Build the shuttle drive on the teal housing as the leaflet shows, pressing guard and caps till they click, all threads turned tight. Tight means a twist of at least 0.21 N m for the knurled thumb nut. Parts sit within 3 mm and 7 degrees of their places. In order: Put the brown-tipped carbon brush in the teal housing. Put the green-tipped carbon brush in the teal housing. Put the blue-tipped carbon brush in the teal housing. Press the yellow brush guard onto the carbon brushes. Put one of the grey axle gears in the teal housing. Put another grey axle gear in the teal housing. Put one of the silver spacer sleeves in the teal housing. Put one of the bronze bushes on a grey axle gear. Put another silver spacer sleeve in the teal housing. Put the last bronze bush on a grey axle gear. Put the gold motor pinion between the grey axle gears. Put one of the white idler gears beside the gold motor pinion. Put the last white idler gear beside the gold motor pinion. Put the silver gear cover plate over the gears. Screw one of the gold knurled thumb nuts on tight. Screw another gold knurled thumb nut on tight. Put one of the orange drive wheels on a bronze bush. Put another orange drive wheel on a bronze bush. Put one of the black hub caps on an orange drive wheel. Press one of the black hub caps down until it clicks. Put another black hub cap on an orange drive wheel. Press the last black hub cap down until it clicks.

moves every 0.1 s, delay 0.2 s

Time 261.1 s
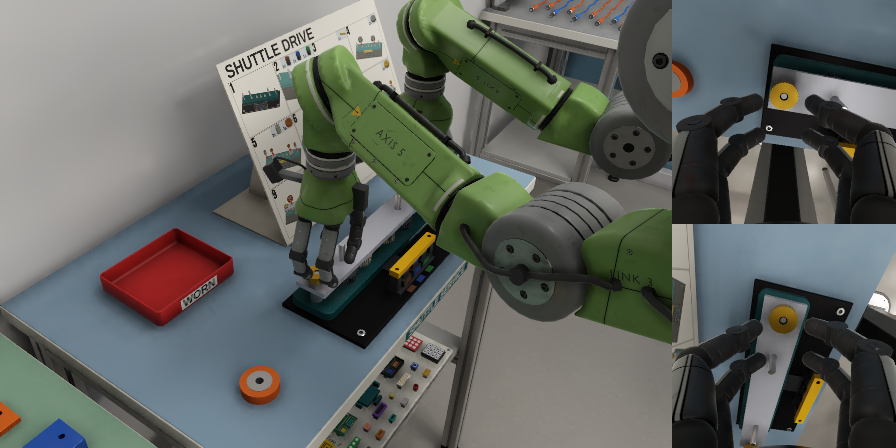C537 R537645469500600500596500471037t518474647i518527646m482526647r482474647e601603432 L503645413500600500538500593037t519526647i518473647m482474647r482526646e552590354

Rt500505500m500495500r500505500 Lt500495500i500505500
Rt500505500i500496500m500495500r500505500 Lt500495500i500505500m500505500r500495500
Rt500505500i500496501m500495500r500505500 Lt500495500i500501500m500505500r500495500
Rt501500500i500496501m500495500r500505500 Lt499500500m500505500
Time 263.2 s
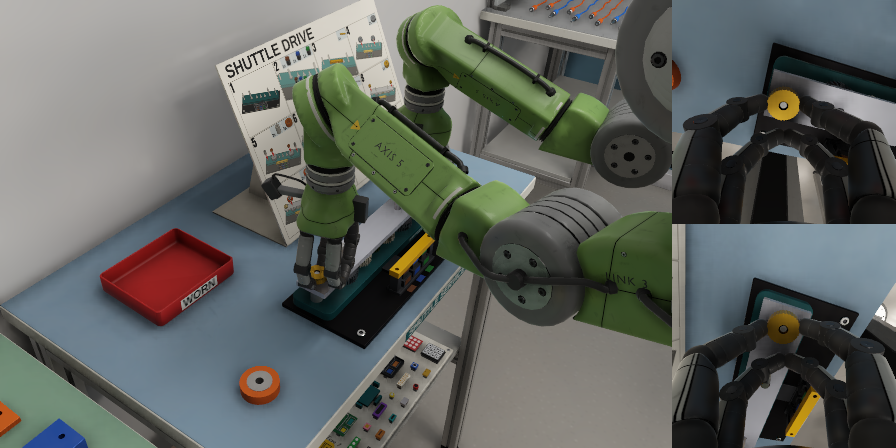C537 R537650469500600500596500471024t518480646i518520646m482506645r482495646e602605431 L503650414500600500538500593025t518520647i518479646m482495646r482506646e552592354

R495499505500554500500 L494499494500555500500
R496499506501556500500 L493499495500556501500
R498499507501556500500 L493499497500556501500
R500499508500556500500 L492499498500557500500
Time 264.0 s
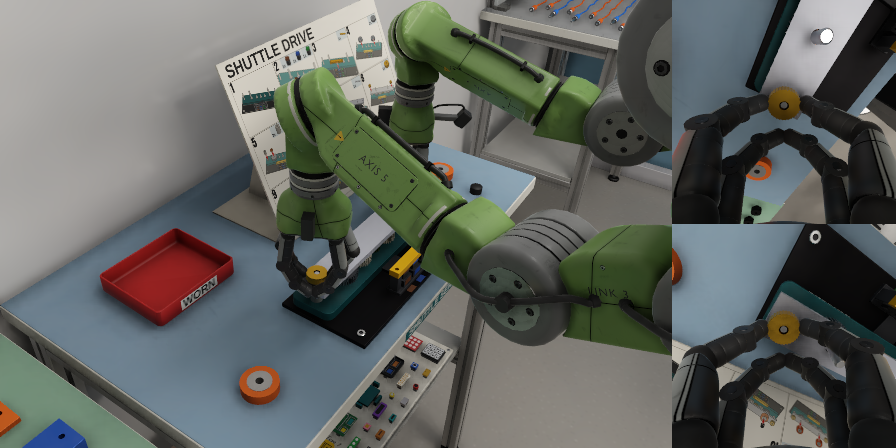C537 R534650474500600500486500401024t518480646i518520646m482506645r482495646e599599434 L498650411500600500597500475024t518520647i518479646m482495646r482506646e550598355

R507499505500556499500 L496499506501557500500
R508499504500556499500 L497499507501556501500
R509499502500556500500 L499499508500556501500
R509499500501555500500 L501499508500556500500
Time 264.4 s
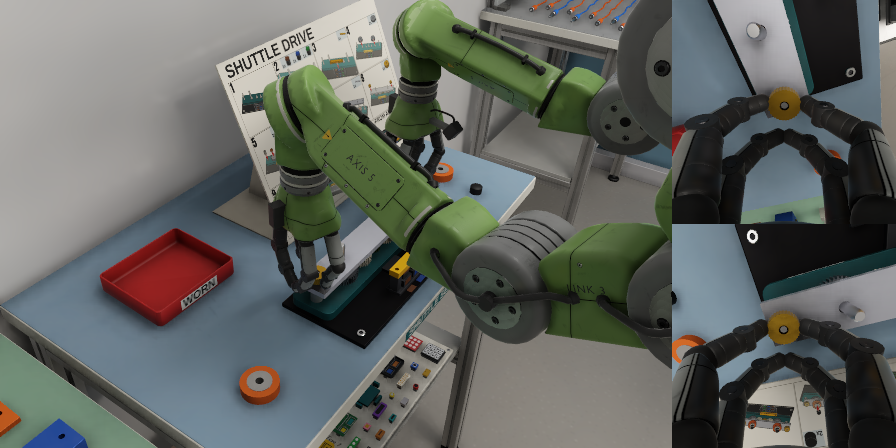C537 R535650477500600500419500441024t518480646i518520646m482506645r482495646e599595434 L495650413501600500550500413024t518520647i518480646m482495646r482506646e547600358

R509499499500556500500 L502499508500557500500
R509499497500556500500 L503499508501557500500
R509499495500556500500 L505499507501557500500
R508499494500555500500 L507499506500556500500
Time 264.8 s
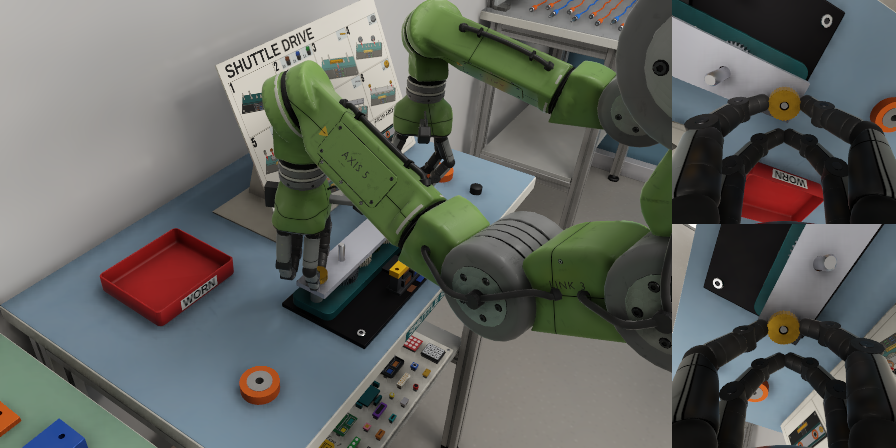C537 R539650478500600500401500516024t518480646i518520646m482506645r482495646e602591433 L494650416500600500473500404024t518520647i518480646m482495646r482506646e545603360

R506499493500556500500 L508500504500556501500
R505499492500556500500 L509499503500556500500
R504499491500556500500 L510499501500557500500
R502499491500556500500 L510500500500557500500t500487495i500516495
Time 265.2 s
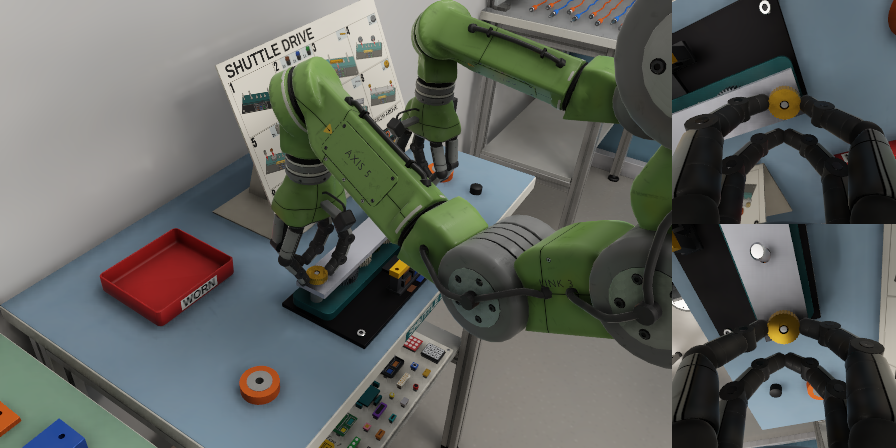C537 R542650476500600500441500581024t518480646i518520646m482506645r482495646e605588431 L497650419500600500412500453024t518520647i518480646m482495646r482506646e546605362

R500499491499556500500 L509499498500557500500
R499499491500556500500 L509499496500556500500
R497499492500556500500 L508500495500556500500
R496499492500554500500 L507500494500554500500
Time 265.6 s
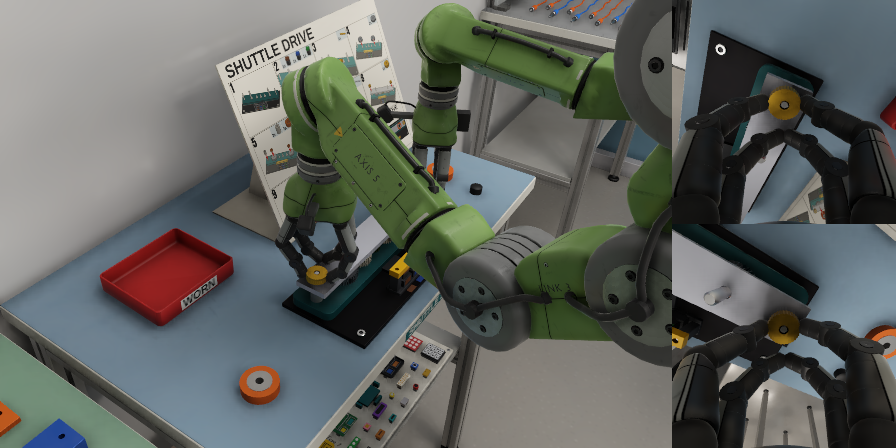C537 R542650472500600500517500599024t518480646i518520646m482506645r482495646e607586430 L500650419500600500405500531024t518520647i518480647m482495646r482506646e547608361

R496499494500545500500 L505499494500546500500
R497499496500534500500 L504499495500534500500
R499499498500519500500 L502499497500518500500
hold
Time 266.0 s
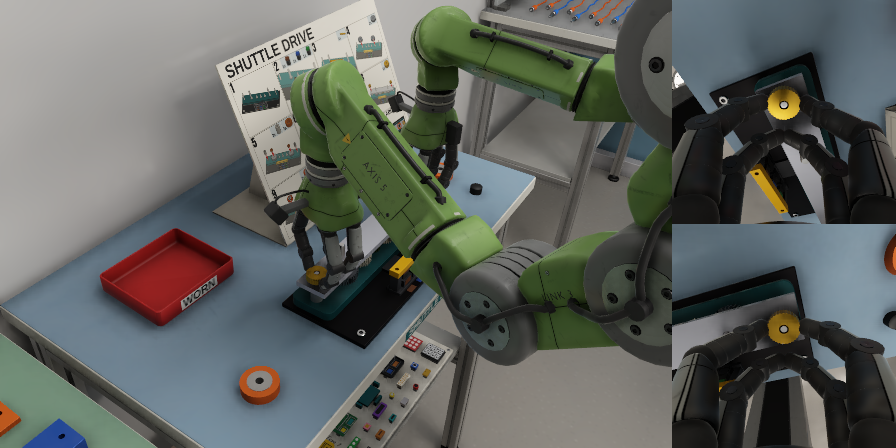C537 R541650470500600500578500562024t518480646i518520646m482506645r482495646e607586429 L503650417500600500451500587024t518520647i518479647m482495646r482506646e548610360

R501499499 L501499499500501500500
hold
hold
hold
hold
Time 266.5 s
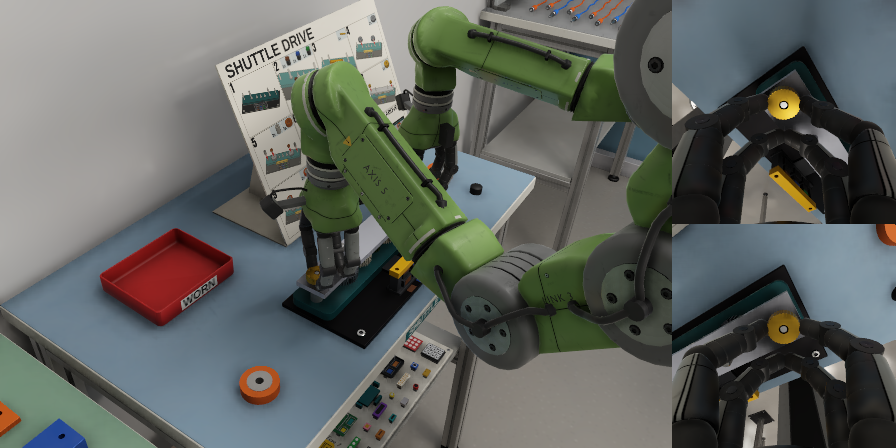C537 R540650469500600500588500548024t518480646i518520646m482506645r482495646e606586429 L503650417500600500465500594024t518520647i518479647m482495646r482506646e549611359

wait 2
R501498499t500505499i500492498m500493497r500508497 Lt500494498i500509498m500508497r500492497
R501497499t500501500i500499500m500499500r500501500 L501498499t500501500i500501500m500501500r500499500
R501496499t500499500i500501500m500501500r500499500 L501497499i500499500m500499500r500501500
R502495499500498500500t500499500i500502500m500501500r500499500e500510500 L501496499500498500500t500501500i500499500m500499500r500501500e500494500
R503493500500489500500t500498499m500502499r500498499e500515501 L500493501500489500500t500502499i500498499m500498499r500502499e500488501
R503491501500477500500t500498499i500503499m500502499r500497499 L499490503500477500500t500502499i500498499m500498499r500503499
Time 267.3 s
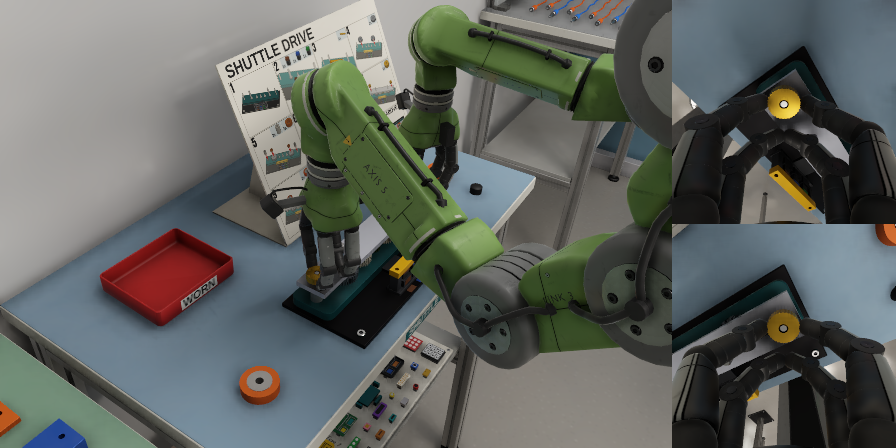C537 R540649469500600500587500548027t518479647i518521647m482507646r482494646e606586429 L503649417500600500465500594028t518521647i518478647m482494647r482507646e549611359

R505487503500463500500t500492500i500508500m500513500r500487500e499513502 L497486504500462500500t500508500i500493500m500487500r500513500
R506485506500451500500t500494500i500506500m500517501r500482501 L496485505500451500500t500507501i500494500m500482501r500517501
R505489507500445500500t500497500i500503500 L494489504500445500500t500503501i500497500m500484501
R503495507500444500500t500502500i500499500 L493495503500443500500t500498500i500501500
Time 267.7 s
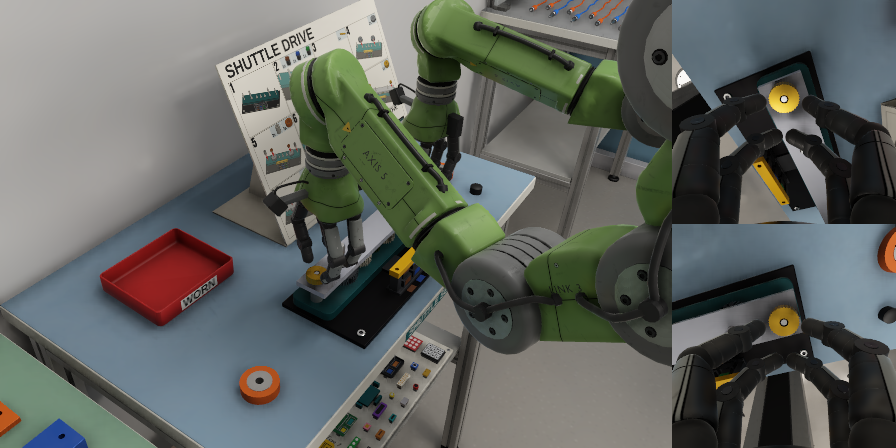C537 R541646470500600500569500572034t518475646i518525646m482511645r482489646e606591429 L502646418500600500439500579034t518525646i518475647m482490646r482512646e548606360

R502499507500444500500m500504500r500496500 L492499501500443500500
R500500508500444500500 L492499500500443500500r500502500
R499499508500445500500 L492499498500444500500
R497499507500445500500 L493499497500444500500
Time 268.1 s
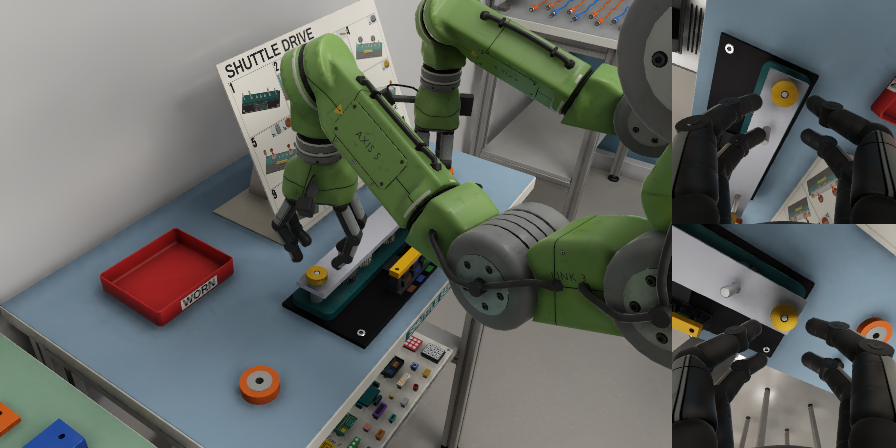C537 R543643473500600500498500600038t518473646i518527646m482525646r482474647e606594431 L499643419500600500401500512038t518527647i518473647m482474647r482525647e546600362

R496499506500444500500 L494499495500444500500
R494500504500444500500e490511507 L494499493500444500500
R493499503500444500500e490511507 L495500492500443500500
R493499502500445500500e491509506 L497500492500444500500
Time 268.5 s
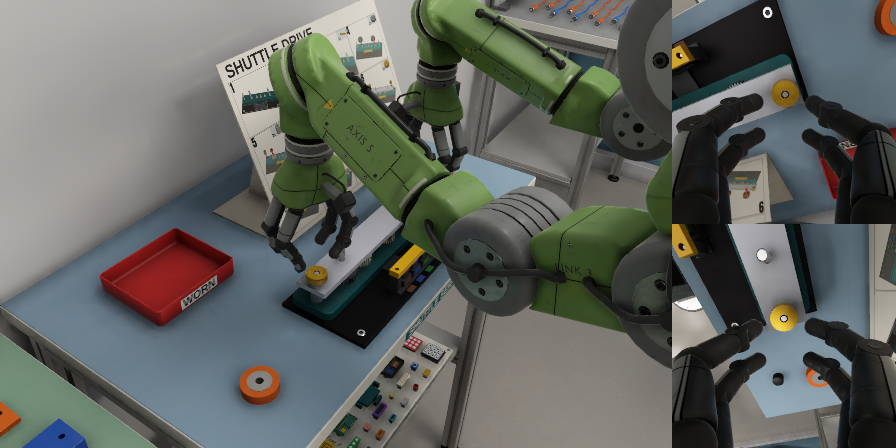C537 R541643476500600500428500569037t518474646i518527646m482527646r482474646e603597433 L496643419501600500422500437037t518527647i518473647m482474647r482527647e546596361

R492498500500444500500 L499499491500444500500
R492500498500444500500 L500499490500444500500
R493499497500444500500 L502499491500444500500
R494499496500444500500e494502502 L503499491500443500500e504495494
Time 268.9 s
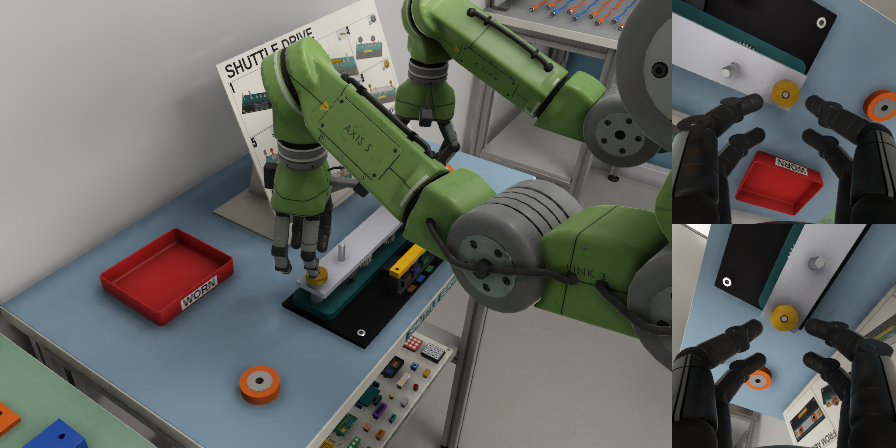C537 R538643477500600500400500497037t518474646i518527646m482527646r482474646e599601435 L494643416500600500491500400037t518527647i518473647m482474647r482527647e546593359

R494499494500444501500e496501500 L505500492500443500500e505496494
R495500493500444501500e497500499 L507500493500443500500e505499494
R496500492500445500500e499500498 L508499495500444500500e505500495
R498499491500445500500e500499497 L509499496500444500500e505503496
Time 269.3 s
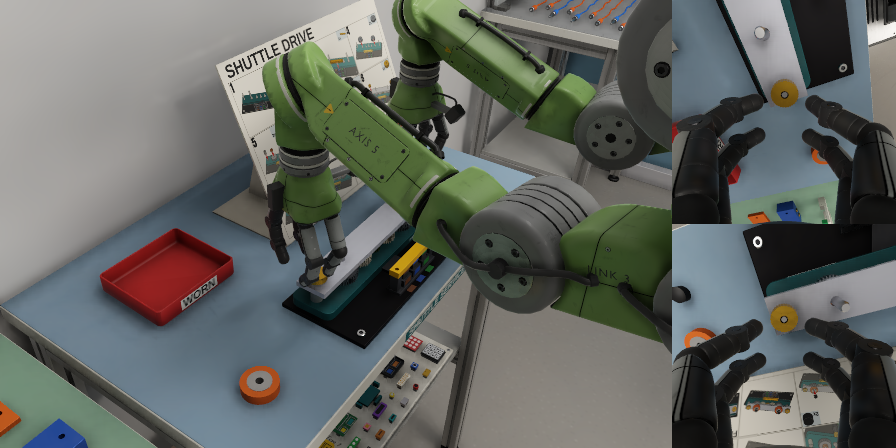C537 R535643476500600500432500427037t518474646i518527646m482527646r482474646e597602436 L495643412500600500565500424037t518527647i518473647m482474647r482527647e548590357

R500499490500444500500e502499497 L509500497500444500500e504503497
R502500490500444500500e503500496 L509500499500443500500e504503497
R503500491500444500500e504500496 L509500500500443500500e503502499
R504499492500444501500e505500496 L509499502500444500500e502501500
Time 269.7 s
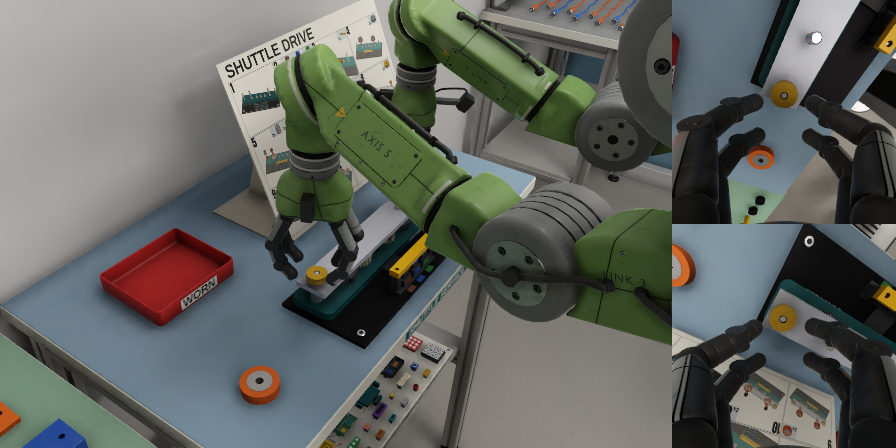C537 R534643473500600500504500400037t518474646i518527646m482527646r482474646e597602435 L498643411500600500600500493037t518527647i518473647m482474647r482527647e551591354

R506499493500444501500e506500496 L508499504500444499500e501500501
R507500494500446500500e506503496 L507500505501445500500e500500502
R507505496500455500500e504506498 L505505505500454500500
R505511497500467500500 L504511504500467500500
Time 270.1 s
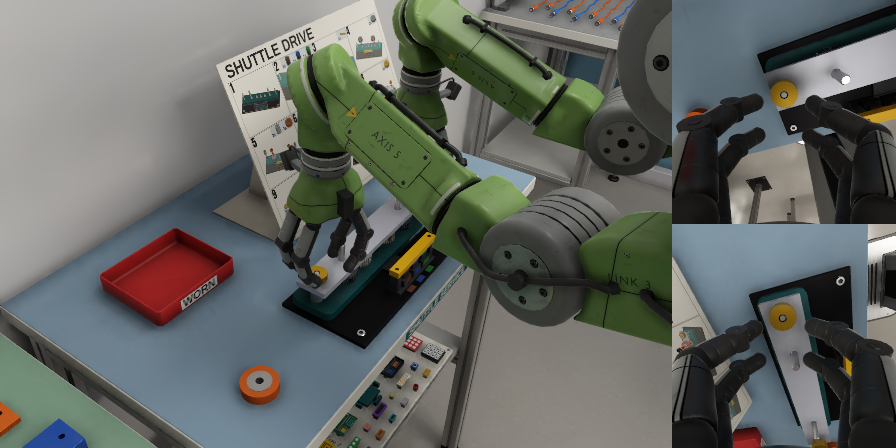C537 R535643470500600500574500433037t518474646i518527646m482527646r482474646e599602433 L502643412500600500574500567037t518527647i518473647m482474647r482527647e552591354

R503516499500482500500 L502515502500482500500
R501515499t500502500i500498500m500498500r500503500 L501516500t500497500i500503500m500503500r500497500
R501510500t500504500i500496500m500496500r500505500 L500511499t500495500i500506500m500506500r500495500e500500499
R501504499 Lt500495500r500495500
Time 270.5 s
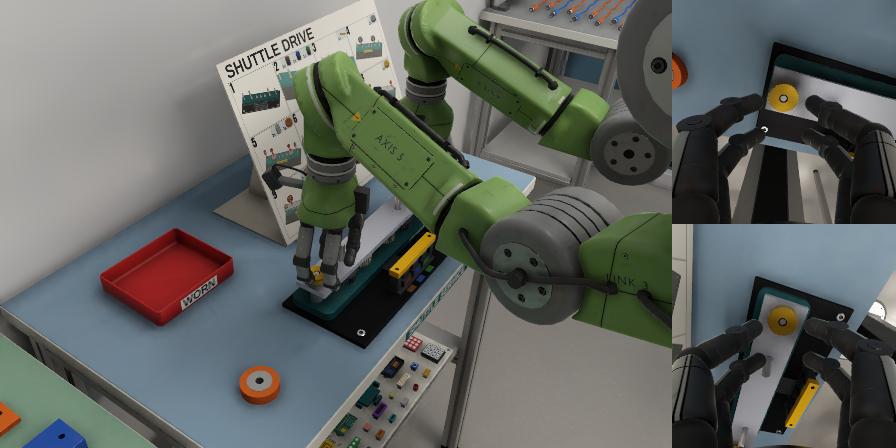C537 R537647469500600500597500476037t518474646i518527646m482527646r482474646e601605432 L503647414500600500533500594037t518527647i518473647m482474647r482527647e552592355

Rt500504500i500496500m500496500r500505500 L501499499t500495500i500506500m500506500r500495500
Rt500504500i500496500m500496500r500505500 Lt500495500i500506500m500506500r500495500
Rt500499500i500496500m500496500r500505500 Lt500500499i500501500m500506500r500495500
Ri500496500m500496500r500505500 Li500500499m500506500r500495500
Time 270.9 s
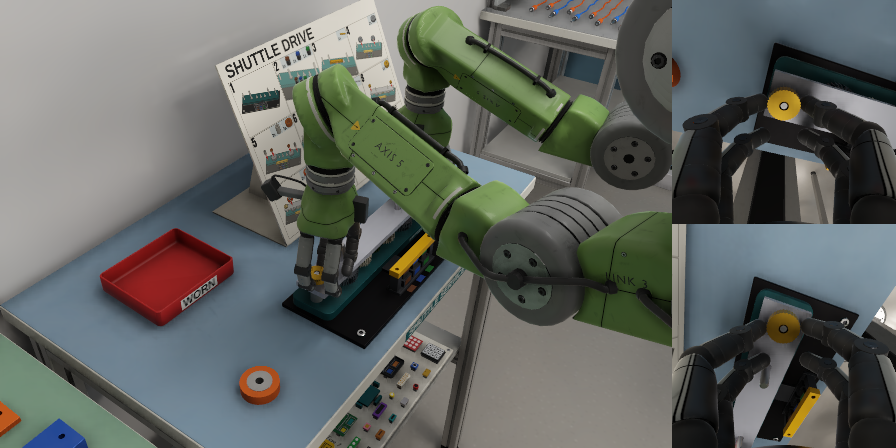C537 R537650469500600500597500476029t518478646i518523646m482523646r482478646e602606431 L503650414500600500532500595027t518521647i518478647m482480647r482522647e552592354

Ri500501500m500496500r500505500 Lm500506500r500495500
Rm500496500r500505500 Lm500506500r500495500
Rm500496500r500505500 Lt500501501m500506500r500495500
Rm500496500r500505500 Lm500506500r500495500
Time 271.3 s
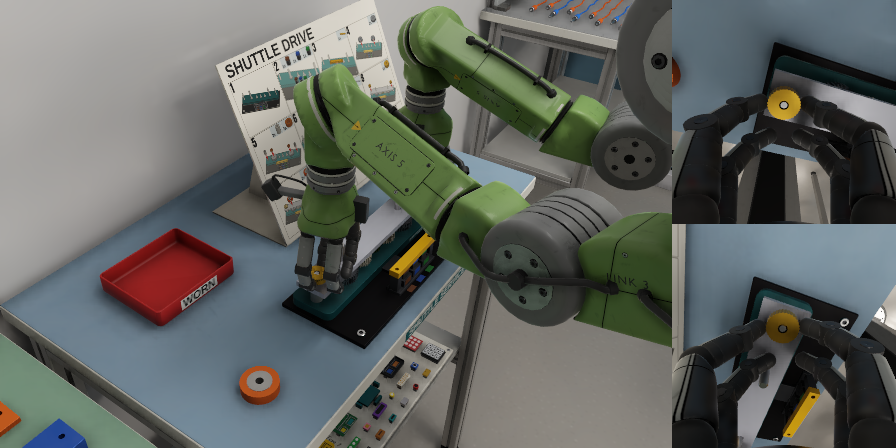C537 R537650469500600500597500476029t518477646i518521647m482518646r482484647e602606431 L503650414500600500533500595028t518522646i518478647m482487647r482516647e552592354

Rm500496500r500505500 Lm500506500r500495500
Rm500496500r500505500 Lr500495500
Rm500496500r500505500 Lr500495500
Rm500496500r500504500 Lt500497499i500504499m500505498r500496498
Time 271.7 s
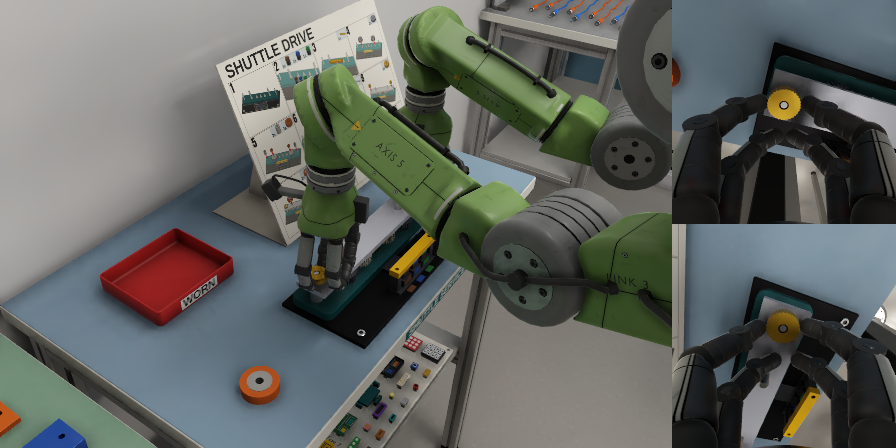C537 R537650469500600500597500476030t518477646i518522646m482513646r482490647e602606431 L503650414500600500533500595029t518523647i518478647m482493647r482510647e552592354

Rm500496500r500503500 Lt500492497i500511497m500511494r500491495
Rm500496500 Lt500488496i500517494m500517491r500485492
Rm500495500 Lt500489496i500517494m500517491r500484492
Rt500501500i500497499m500497499r500504498
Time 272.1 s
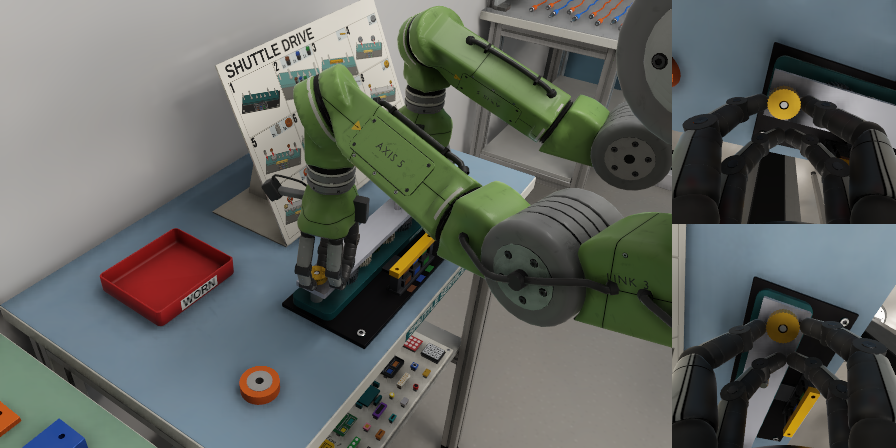C537 R537650469500600500597500476030t518477646i518522646m482509647r482495647e602606431 L503650414500600500533500595025t518520646i518479646m482496647r482507646e552592354

Rt500506499i500491498m500491496r500511495
Rt500504500i500496500m500496499r500502499
Rt501500500i500499500m500498499r500502499
Rt500504499i500493498m500491496r500509496
Rt500509497i500486495m500485493r500515492
R501499500500502500500t500511496i500484494m500483491r500518491 L501499499500502500500
R499499500500511500500 L500499498500511500500
R498499501500523500500t500511496i500484494m500483491r500518491 L499499496500523500500
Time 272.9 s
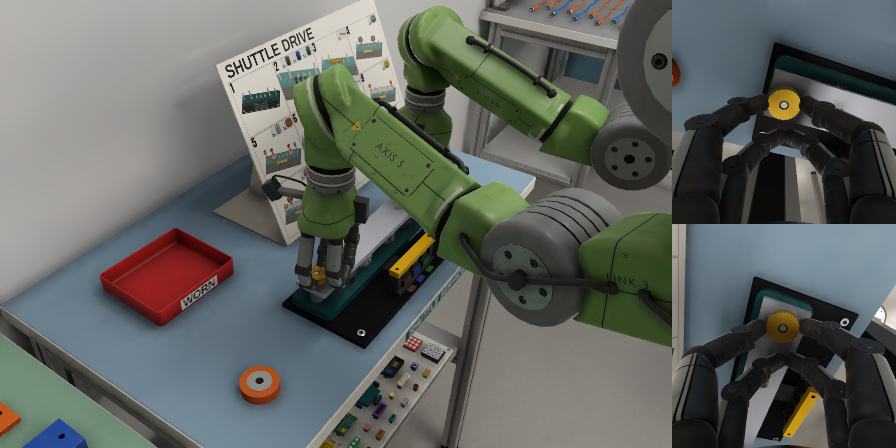C537 R537650469500600500597500476025t518479646i518520646m482507646r482495647e602606431 L503650414500600500533500595024t518520646i518480646m482496646r482507646e552592354

R496499502500538500500m500483492 L497499495501538500500
R495499504500549500500 L496499494501549500500
R495499506500554500500 L494499494500555501500
R496499507500556500500 L493499496500557501500e496512502
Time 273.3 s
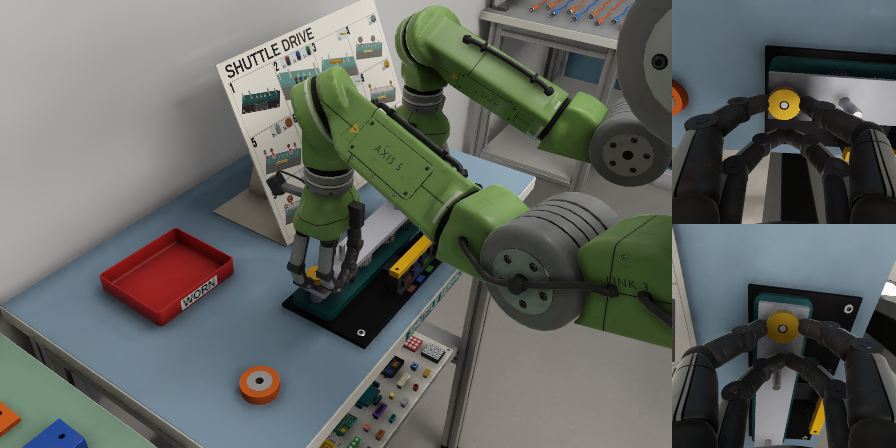C537 R536650469500600500586500448024t518479646i518520646m482506646r482496646e601605432 L502650412500600500560500580024t518520646i518480646m482496646r482507646e552593354

R498499507500556500500 L493499497500557500500
R500499508500556500500 L492499499500557500500
R502499508500556499500 L492499501500557500500
R504499508500556499500 L493499502500556501500
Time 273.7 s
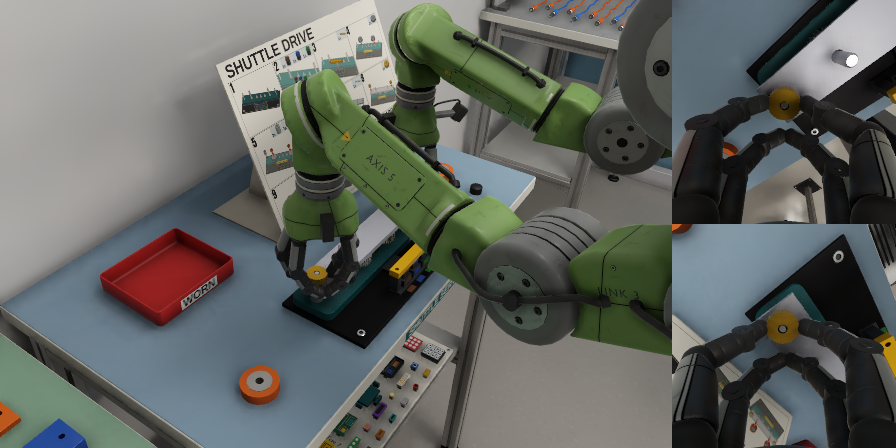C537 R534650472500600500525500403024t518479646i518520646m482507646r482496646e599601433 L499650411500600500599500515024t518520646i518480646m482496646r482507646e551597354

R505499507501556500500 L494499504500556501500
R507499506501556500500 L495499505500556501500
R508499505500556500500 L496499506500557500500
R509499503500556500500 L498499507500557500500
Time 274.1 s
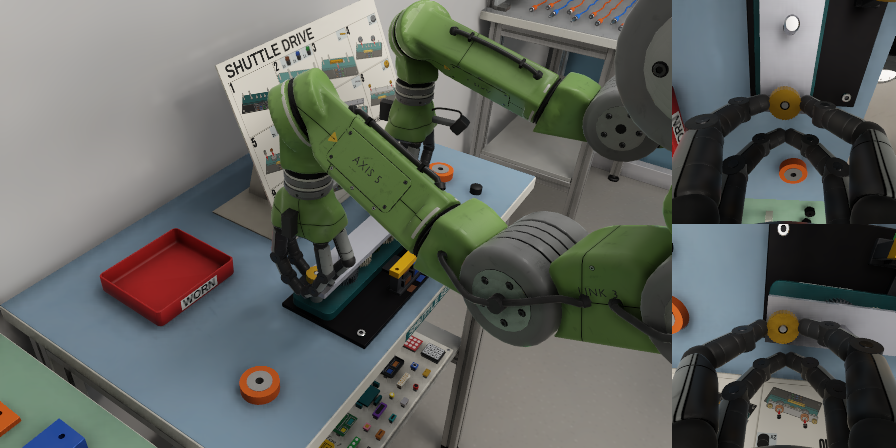C537 R534650475500600500448500414024t518479646i518520646m482507646r482496646e599597434 L496650412500600500580500440024t518520646i518480646m482496646r482507646e549599356

R510499501500556500500 L499499508500557500500
R510499500500556500500 L501499508500557500500
R510499498500556500500 L503499508501557500500
R510499496500556500500 L504499507501556500500
